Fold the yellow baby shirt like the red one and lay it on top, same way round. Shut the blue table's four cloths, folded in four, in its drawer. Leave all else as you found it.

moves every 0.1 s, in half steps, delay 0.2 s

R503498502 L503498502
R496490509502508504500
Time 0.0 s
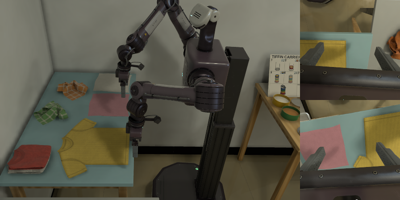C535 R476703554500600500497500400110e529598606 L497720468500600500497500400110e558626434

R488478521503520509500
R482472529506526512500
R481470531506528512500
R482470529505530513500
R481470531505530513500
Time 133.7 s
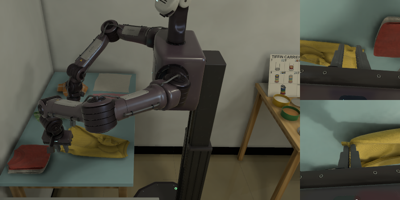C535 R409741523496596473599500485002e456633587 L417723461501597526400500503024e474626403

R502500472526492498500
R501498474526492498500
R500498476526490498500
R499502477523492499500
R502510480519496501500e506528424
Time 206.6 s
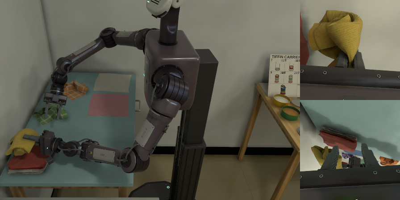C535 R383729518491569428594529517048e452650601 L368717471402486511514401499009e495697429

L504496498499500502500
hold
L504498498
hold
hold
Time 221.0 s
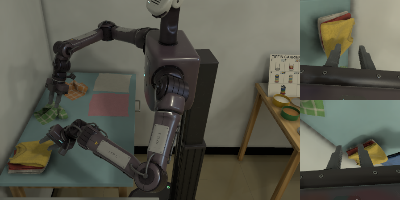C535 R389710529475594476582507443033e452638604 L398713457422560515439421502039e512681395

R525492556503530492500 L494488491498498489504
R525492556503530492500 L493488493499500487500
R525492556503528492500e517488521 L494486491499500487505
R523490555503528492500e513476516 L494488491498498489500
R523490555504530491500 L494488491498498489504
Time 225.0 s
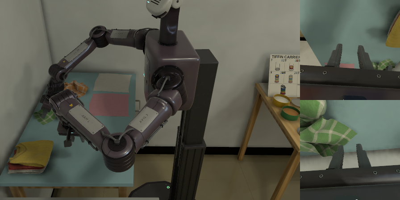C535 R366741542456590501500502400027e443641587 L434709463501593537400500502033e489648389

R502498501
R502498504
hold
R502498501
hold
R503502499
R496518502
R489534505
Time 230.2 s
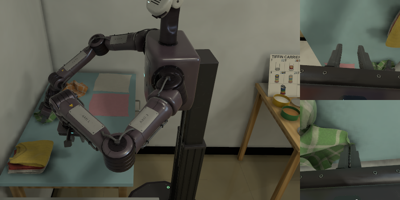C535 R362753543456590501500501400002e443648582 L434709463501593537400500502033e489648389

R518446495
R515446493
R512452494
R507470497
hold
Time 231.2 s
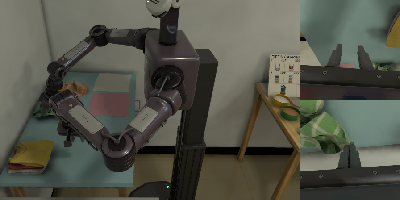C535 R365737541456590501500501400002e443639588 L434709463501593537400500502033e489647388

R520442506509480494500e500462510 L504506498512502501500
R519444508509480494500e503462507 L504506498512502501500e513496492
R517444507506482495500e501466506 L502506497513500499500
R519448508507482493500 L501508498513500499500
R519446508509480494500 L501508498512500501500
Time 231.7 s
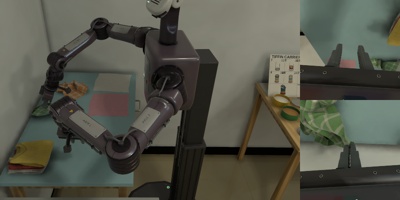C535 R370721543461592500519508402002e445629592 L435711462502588548400500503033e493647386

R517444507509480494500 L503506499512500501500
R519446508509482494500 L504504498513500499500
R520446506509480494500 L502506497513500499500
R524446497507476493500 L498508499512500501500
R530444489507472490500e505466493 L496510499510500500500
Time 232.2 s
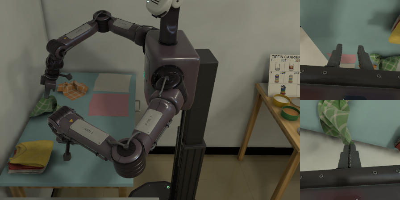C535 R375706544466594501539515409002e447621595 L434713462502581558400500503033e497649384

R533444487508470488500e502464487 L493512500510500500500
R533446487508470488500e504468491 L493510500512500501500
R533446487507470490500e503464485 L494510498512500501500
R533446487507470490500e506454480 L494510498513500499500
R533446487508470488500e506456477 L496510499513500499500
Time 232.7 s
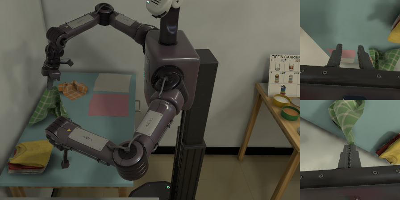C535 R382693540475597499562515423002e450611595 L432716461502575566400500503033e498651384

R533444487508468488500e507454473 L494510498512498501500
R533444487508470488500e510450471 L493510500510498500500
R534448489507470490500e513450470 L493510500510500500500
R535460488504468491500e514456476 L491508499510500500500
R537472489503468492500 L491506499510500500500
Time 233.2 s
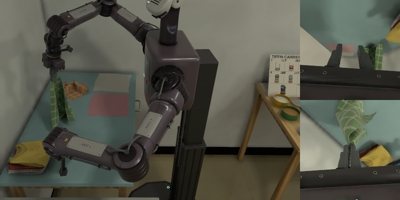C535 R391678536485599500583513446002e453597589 L430720461502568574400500503033e498654385

R537480489503470492500 L490506500509500501500
R538480487501470491500 L487506501509500501500
R538478487501468491500e510476485 L487504498510500500500
R538480487502468494500e515468481 L488504499510500500500
R538480487502470494500e514474483 L491506499507500500500
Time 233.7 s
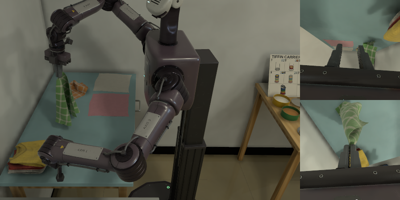C535 R401672533493600499596506474002e457590588 L426721460503560580400500503033e495656387

R540478488503470492500 L489506498507500500500
R540478488503468492500 L488506499510500500500
R534480489500470493500 L490506500507500500500
R522488493501482496500 L494502501504500501500
L499498502
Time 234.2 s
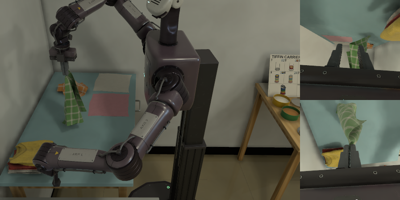C535 R411666529500600500600500504002e461585585 L422724459503553584400500503033e492658390

hold
hold
hold
L503498502
R502498504 L505498503
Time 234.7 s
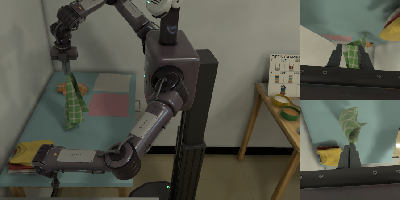C535 R411666528500600500600500506002e461584585 L422724459503553585400500503033e492658390

hold
hold
R503500502
hold
hold
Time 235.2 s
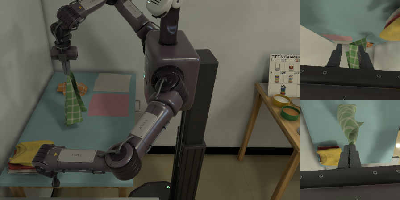C535 R411666528500600500600500506002e461584585 L422724459503553585400500503033e492658390

hold
hold
hold
hold
hold
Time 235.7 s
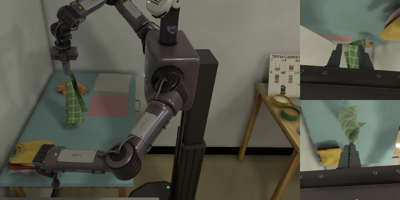C535 R411666528500600500600500506002e461584585 L422724459503553585400500503033e492658390

hold
hold
hold
hold
hold
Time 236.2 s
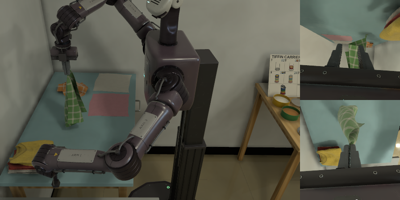C535 R411666528500600500600500506002e461584585 L422724459503553585400500503033e492658390

hold
hold
hold
hold
hold
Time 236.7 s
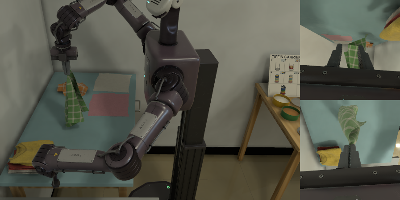C535 R411666528500600500600500506002e461584585 L422724459503553585400500503033e492658390

hold
hold
hold
hold
hold
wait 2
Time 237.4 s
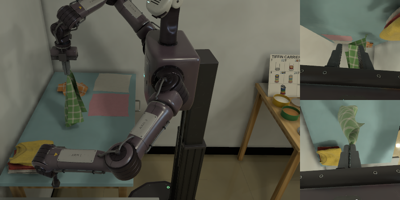C535 R411666528500600500600500506002e461584585 L422724459503553585400500503033e492658390

hold
hold
hold
R502494504500488500500 L501498513503500499503
R501492503500476500500 L499498523507500500500
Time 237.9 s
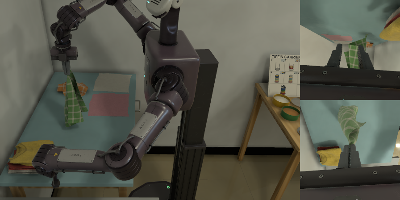C535 R411666528500600500600500507002e461584585 L422724460503552585400500503033e492658390

R502490501500474500500 L497498525510500500500
R502490501500474500500 L497498525510500500505
R502490501500474500500 L499498526510498500500
R502490504500474500500 L499498526510498500500
R502490504499474502500 L499498526510500500500
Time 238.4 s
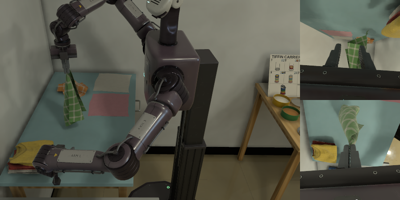C535 R411663528500600500596500529002e462583584 L421724465503545589400500503038e491661392

R502490501499474502500 L496496527510500500504
R502490501500476500500e505490486 L496498527510500500500
R502490501500474500500e505488486 L497498525509500501500
R502490501500474500500e502492489 L499498523509500501500
R502490501500474500500e502494489 L499498526510500500503
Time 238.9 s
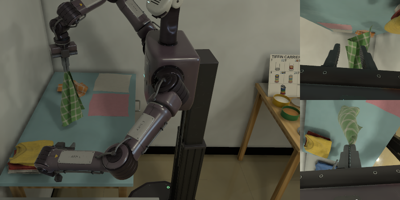C535 R411661529500600500586500552002e465580583 L420723472503537593400500503042e489665395

R502490501500474500500e502494489 L499500526510500500500
R501490503500474500500e502494489 L497498525510500500500
R501490503500476500500e502494489 L497498525510498500500
R503490502500476500500e504494491 L499498523509498501503
R503490502500474500500e502494489 L499496523509500501500
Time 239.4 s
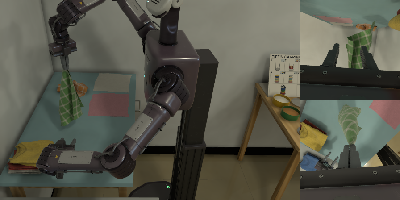C535 R410658529500600500570500571002e466578581 L418723479503527596400501503045e487668399

R502492501500474500500e504494488 L497498525510500500500
R502490501500474500500 L497500525510500500500
R502490501500476500500 L499498523510500500500
R502494501500486500500 L500496514
L503498507
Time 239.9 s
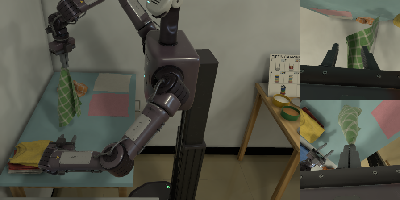C535 R410656528500600500550500587002e468576580 L417723485503518598400500503048e485672404

hold
hold
hold
hold
hold
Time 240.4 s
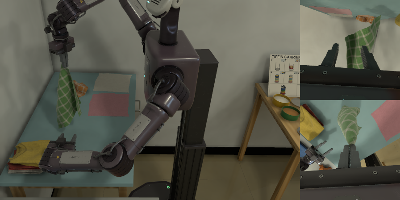C535 R410656528500600500549500587002e468575579 L417723486503518598400500503048e485672404

hold
hold
hold
hold
hold
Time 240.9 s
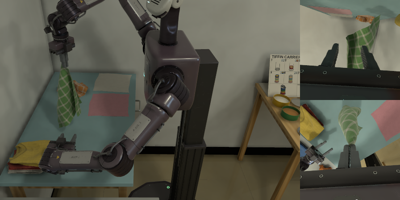C535 R410656528500600500549500587002e468576579 L417723486503518598400500503048e485672404

hold
hold
hold
hold
hold
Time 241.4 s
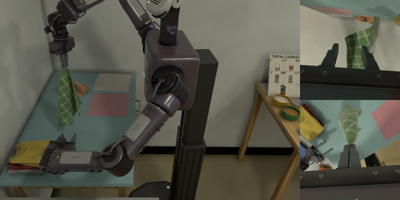C535 R410656528500600500549500587002e468576579 L417723486503518598400500503048e485672404

hold
hold
hold
L507494529
L510490556
L512490567
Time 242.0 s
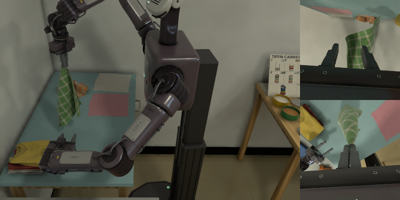C535 R410656528500600500549500587002e468576579 L417723488503518598400500503048e485673404

L511490566
L511490566
L511490561
L508494552502500501500
L505496542
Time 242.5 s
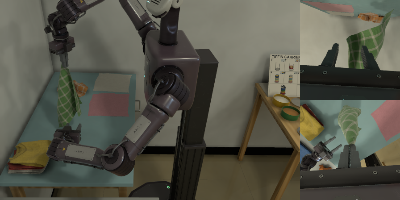C535 R410656529500600500549500587002e468576579 L420721506503518598400501503048e486678409

L506498538
L504498537
L504498537
L504498537
L504498537
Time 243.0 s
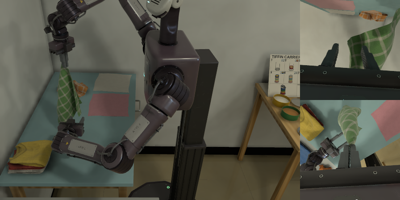C535 R410656529500600500549500587002e468576579 L420720517503517599400500503048e484681414

L503498534
L504498522
hold
hold
L502498497500500500489
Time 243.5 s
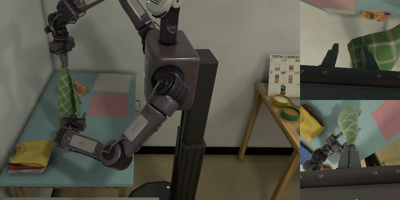C535 R410656529500600500549500587002e468576579 L421720524503517599400500503048e483682418

hold
hold
hold
hold
hold
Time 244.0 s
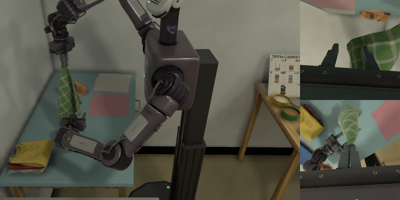C535 R410656529500600500549500587002e468576579 L421720523503517599400500503037e483682418

L502498501499500502488
hold
L504498501500500500500
L504498501500500500488
hold
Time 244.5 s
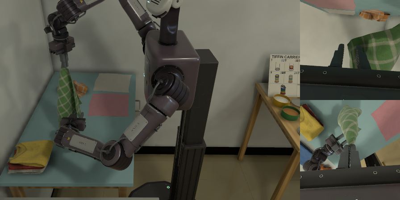C535 R410656529500600500549500587002e468576579 L421720524503517598400500503025e483682418

hold
hold
L503498499500500500487
hold
hold
hold
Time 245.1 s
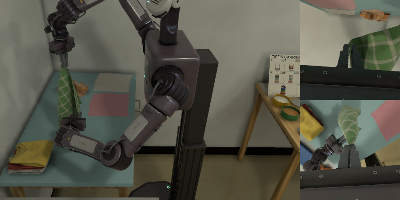C535 R410656529500600500549500587002e468576579 L421720524503518598400500503002e483682418

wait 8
L501500498
hold
hold
L503498499
hold
hold
R506504509493512500500 L500488478487500501500
R508510517487524498500 L496478456473500501500
R508512520485530497500 L496474449468500500500
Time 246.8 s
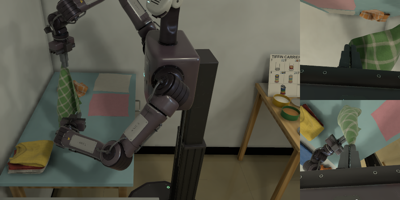C535 R410656529500600499551501586002e468576582 L421720523503519598400500503002e483681416

R507512522488530496500 L498474450468500500500
R506512519488530496500 L496474449468500500500
R505512518487530498500 L495474448468500500500
R506510519487530498500 L495474448467502502500
R506512519485530497500 L495474451467502502500
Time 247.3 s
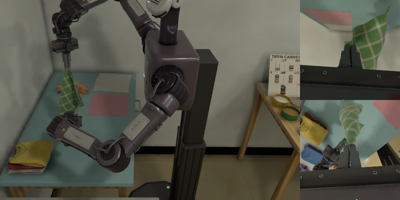C535 R411660535500599485575510566002e469584596 L419713507502550587400500502002e481670406

R508514520485528494500 L497470459468500500500
R509516518484526491500e500546546 L498466467470500501500
R509518518481524492500 L499462473470500501500
R509520518481524492500 L498462474468500500500e467440509
R509518518482524490500 L501462474468502500500e466428511
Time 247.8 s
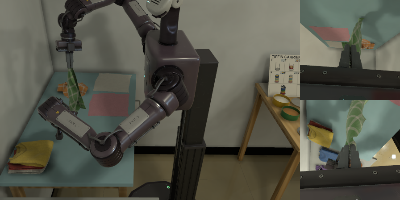C535 R413664539500596472589513544002e471595611 L417705497501571570400499503002e475657404

R509516518484524491500 L500462471470500501500e470426511
R509516516483524493500e517548539 L499462470470500501500e473426518
R510518514481524492500e517556536 L500462471468500500500e473424525
R508522513482522490500e517548529 L500460478468500500500e473424532
R508524510484518491500 L499458487471500500500e474426541
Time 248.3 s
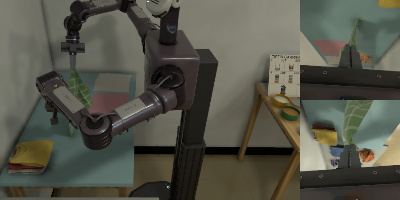C535 R414670545499589454598510518002e477609623 L416694489501590544400499503002e468637407

R509526508485516490500 L500458490471500500500e477424547
R507528507485514490500 L502458489470500501500e484414552
R507528507486514493500 L502458489470500501500e492406558
R508524506486514493500e513538514 L501460488473500501500e499408562
R508512503492510494500e506526509 L503474492483500500500
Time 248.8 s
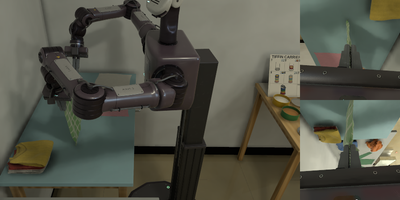C535 R415678548499581441600503501002e483619628 L415683486500599516400500503002e464614419

L503490495
R501498496
hold
hold
hold
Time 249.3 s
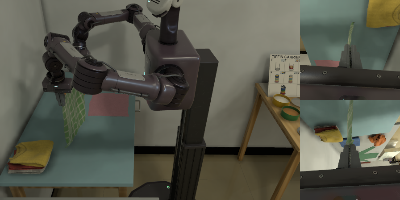C535 R416680548498579438600500497002e484622630 L415680485500600509400500503002e464607423

R504498501
R506498499 L506498502
hold
hold
hold
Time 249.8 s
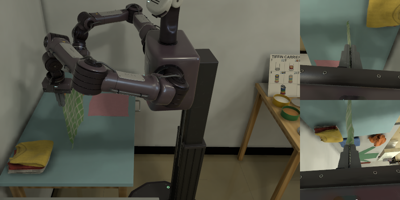C535 R416680549498579438600500497002e484622630 L415679485500600509400500503002e464607423

R502498497 B499500500
B491500496
B477499490
B462498484
B451498479
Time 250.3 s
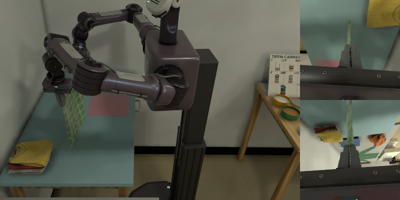C535 R418680549498579439600500496002e490622631 L416680486501600509400501503002e467607425

B446499476
B448499477
L495504494500500500500 B455499481
B467499486
B483499492
